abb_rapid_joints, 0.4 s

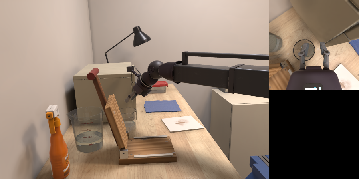R joints 45 165 183 11 -46 164, 750 -663 133, 59 -40 -71, -56 -83 0, 32. Torso joints 652. Camera 722 331 434, 0 -97 -25, -100 1 -5
MoveAbsJ [45.0,164.6,183.3,10.8,-46.1,164.4], vmax, fine, tool0;
g_MoveTo 31.8;
Set_torso [651.6];

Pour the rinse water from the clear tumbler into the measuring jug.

MoveAbsJ [45.0,164.7,183.4,10.8,-46.1,164.4], vmax, fine, tool0;
Set_torso [647.1];
